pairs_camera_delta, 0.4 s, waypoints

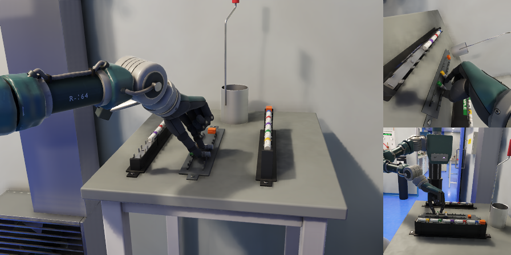R 13 38 805, 48 82 33, 19 -46 87, 9, tips 15 30 125, 15 63 126, 7 44 74, -10 40 66, -22 39 60. Base. Camera 1214, -3 -94 -33

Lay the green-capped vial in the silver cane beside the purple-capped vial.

position x=+0 y=+11 z=+4 rotation rx=+0.0 ry=+0.0 rz=+0.0 grip=-9 thumb thumb_x=+0 thumb_y=+8 thumb_z=+0 index index_x=+1 index_y=-9 index_z=+0 middle middle_x=+0 middle_y=+0 middle_z=+0 ring ring_x=+0 ring_y=+0 ring_z=+0 little little_x=+0 little_y=+0 little_z=+0 | base forward=+0 left=+0 turn_left=+0.0
